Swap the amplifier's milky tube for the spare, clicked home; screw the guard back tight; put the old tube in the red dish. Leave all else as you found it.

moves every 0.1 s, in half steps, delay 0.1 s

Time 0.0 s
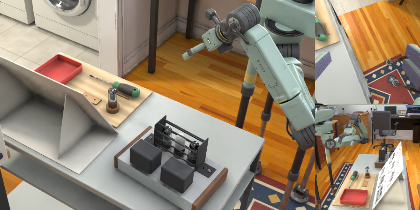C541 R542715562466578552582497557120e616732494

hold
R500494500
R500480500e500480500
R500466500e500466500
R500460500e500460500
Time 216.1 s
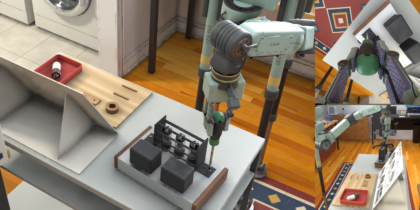C541 R545706468500600499400500502031e605678527

R496504502500618500500
R497504500503618500500
R499504502503618500500
R499504502502620501500
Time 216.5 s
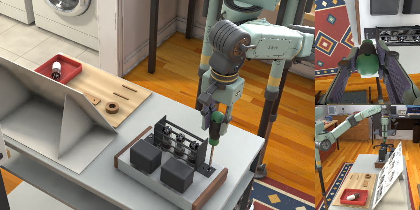C541 R544706468500600499438501578031e605682525

R500504503502620501500
R500504503503620500500e503496503
R500504503501620498500
R500504503501620498500
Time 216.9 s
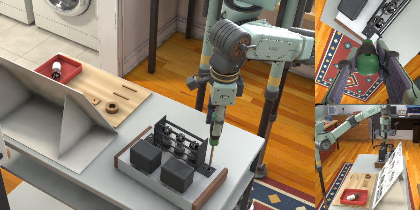C541 R544706469500600499521501598031e605682525

R502504501503620500500e502500501
R503504500503618500500e502492504
R502504501501618498500
R500504500501616498500e500502500
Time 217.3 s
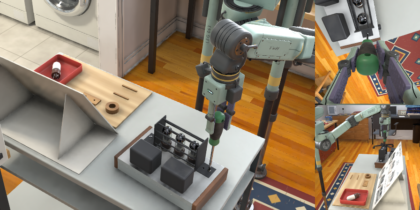C541 R545706469500600499588501547031e606683525

R501504498501620498500e500496503
R503502500501622498500
R501502498500622500500
R501502498501612498500
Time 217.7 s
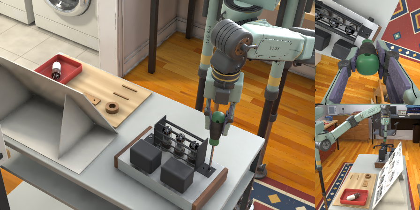C541 R545706469500600500587500451031e606684524

R501502498500568500500
R500502500500526500500
hold
hold
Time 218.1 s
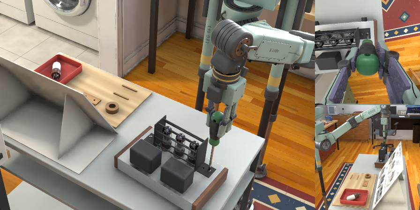C541 R545706469500600500575500434031e605685524

R500496500
R500492500500490500500
R499490502500450500500
R499494502500408500500
R499498502500388500500
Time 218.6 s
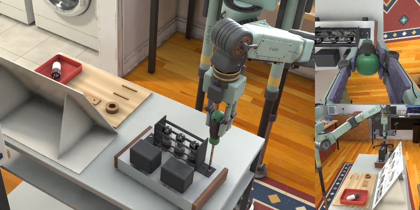C541 R545705469500600500589500455031e605683524

R499500502499384502500
R497500500499384502500
R497498500502380501500
R498500499502384501500
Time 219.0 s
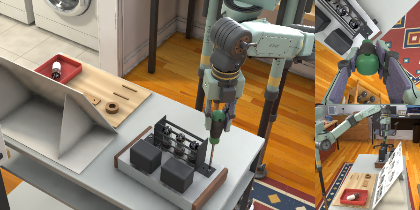C541 R545705469500600500592500539031e605679526

R498500499500380500500e500474516
R498500499500382500500
R498498499499384502500
R500498497499382502500
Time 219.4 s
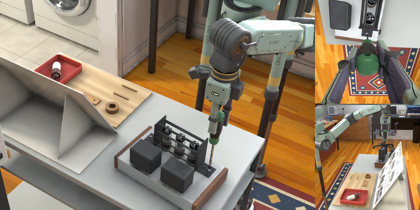C541 R544705469500600500518500598031e605674529

R501498498500382500500e498488506
R500498497500382500500e497496500
R500500497500380500500
R501500498500382500500e498502499
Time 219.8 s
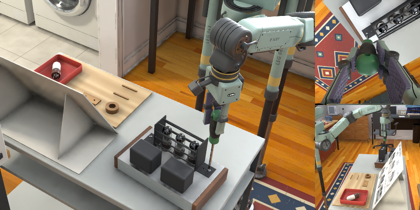C541 R544705468500600500435500576031e604672530

R503500500500382500500
R501502498500382500500e501506496
R503498500500380500500
R503500500500382500500e501504498
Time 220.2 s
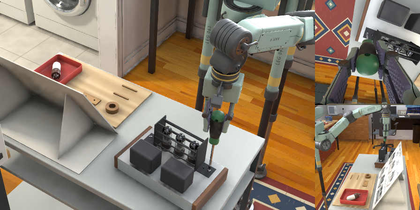C541 R545705468500600500400500509031e604672530

R503498500500382500500
R502500501500384500500e502500501
R502500501500392500500e503506497
R502508501500432500500
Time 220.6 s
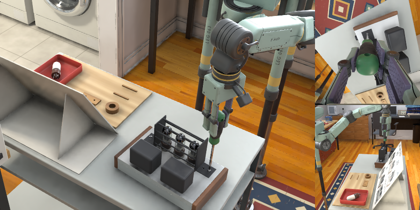C541 R545705468500600500436500424031e605673530

R500512500500480500500
R498508499500546500500
R498504499500594500500
R498504499502616501500
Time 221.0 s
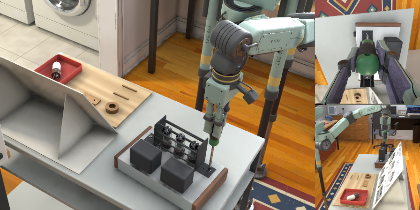C541 R545706468500600499420500440031e605675529

R498504499502618501500
R497504500500620500500
R497504500500618500500
R497504500503618500500
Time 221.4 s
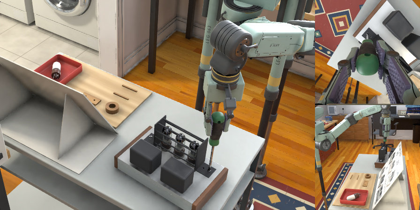C541 R545706468500600499403500523031e605679526

R497504500503620500500
R497504503500622500500
R500504503502622501500
R500504503502620501500e502512494
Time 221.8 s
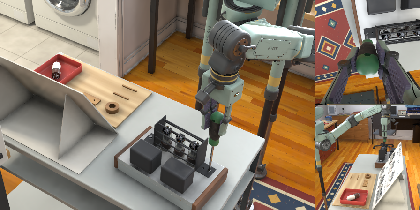C541 R544706469500600499447501585031e605683524

R499504502503620500500e502494504
R499504502501620498500
R502504501501618498500
R502504501503620500500e503498503
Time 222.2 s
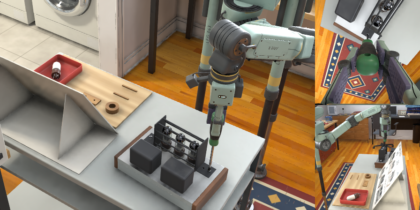C541 R544706469500600499531501595031e605683524

R502504501503622500500
R502504501501618498500
R502504501501620498500e500502500
R503504500501620498500e503494505
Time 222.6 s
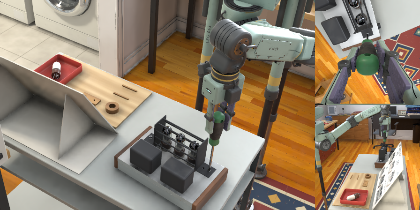C541 R545706469500600499593500536031e606683525

R503504500501620498500
R501502498501620498500
R501502498501612498500
R501502498500572500500
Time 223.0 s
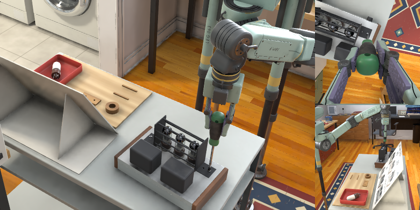C541 R545706469500600500588500452031e605685524

hold
hold
hold
R500496500
R500492500500494500500
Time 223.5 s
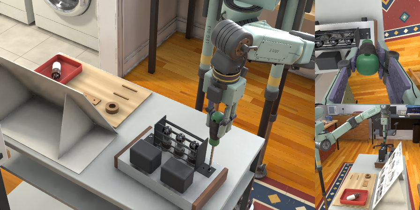C541 R545706469500600500576500434031e605685524

R499490502500452500500
R499494502500406500500
R499498502500384500500
R497500500502384501500
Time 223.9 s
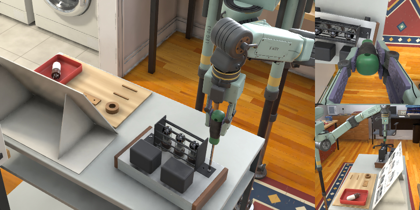C541 R545705469500600500597500476031e605682525

R498500499500386500500
R497498500500382500500e501474514
R497500500499382502500
R498498499499382502500
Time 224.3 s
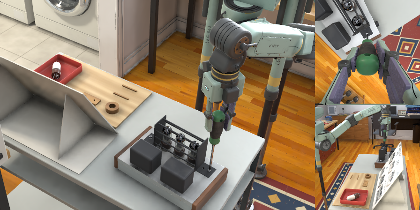C541 R545705469500600500581500558031e605678527

R498500499500382500500
R498500499500384500500
R500498497499384502500
R501498498499382502500e499488507
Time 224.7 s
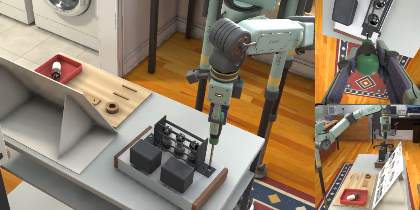C541 R544705469500600500506500600031e605673530

R501498498500384500500e499496502
R500500497500382500500e497498500
R500500497500380500500e498502499
R501500498500384500500
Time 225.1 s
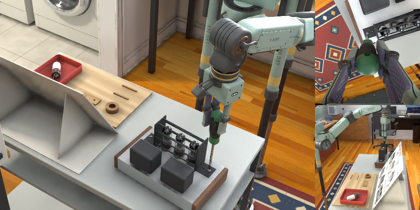C541 R544705468500600500427500568031e604673530

R503500500500384500500e501502498
R503498500500380500500
R503500500500382500500e501504498
R503500500500384500500e503504500
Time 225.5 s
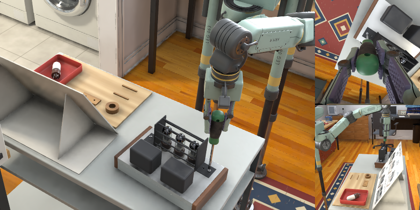C541 R545705468500600500401500486031e604672530

R502500501500384500500
R502500501500392500500e503502500
R502506501500432500500
R501514498500484500500
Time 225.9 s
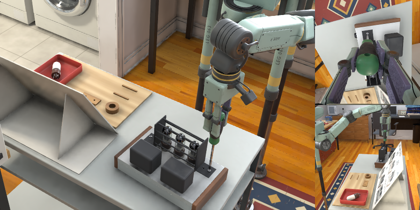C541 R545706468500600500444500417031e605673530

R498510499500544500500
R498504499500592500500
R498504499500616500500
R497504500502618501500
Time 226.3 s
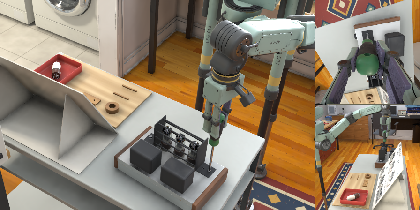C541 R545706468500600500414500449031e605676528

R497504500502620501500
R497504500500622500500
R497504500500622500500
R497504500503620500500
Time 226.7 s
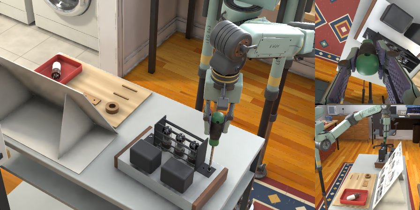C541 R545706468500600499411501545031e605680526

R499504502503618500500
R499504502502618501500
R500504503502620501500e503512497
R500504503500620500500e505494504
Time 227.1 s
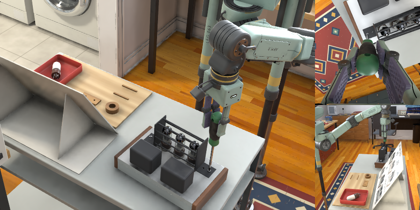C541 R544706469500600499466501594031e605683524

R500504503501620498500
R500504503501622498500
R500504500503622500500e500496503
R502504501503620500500
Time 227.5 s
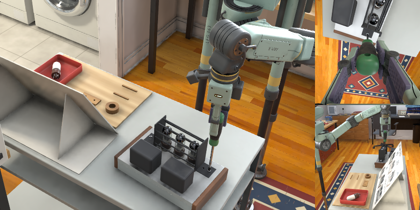C541 R545706469500600499561501579031e605683525

R502504501501620498500
R502504501501620498500e502498501
R503504500501620498500
R503504500501620498500
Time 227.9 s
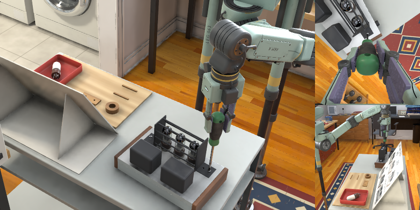C541 R545706469500600499600500504031e606683525

R501502498501620498500
R501502498501608498500
R501502498500568500500
R501502498500528500500
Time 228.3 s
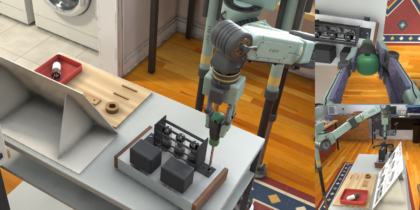C541 R545706469500600500578500437031e605686523

hold
hold
R500496500
R500492500500490500500e498486506
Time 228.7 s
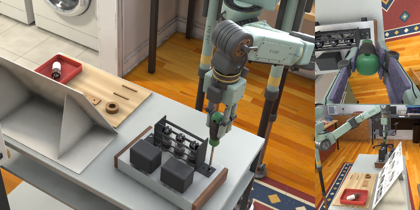C541 R545706469500600500575500433031e605686523

R499490502500450500500
R499494502500406500500
R499498502500386500500
R497500500500384500500
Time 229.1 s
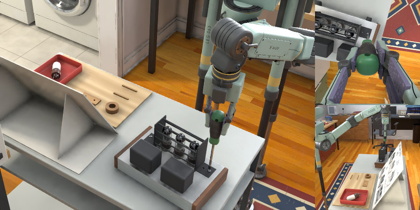C541 R545705469500600500599500486031e605682525

R497498500500384500500
R497500500500382500500
R497500500499384502500
R498500499499384502500
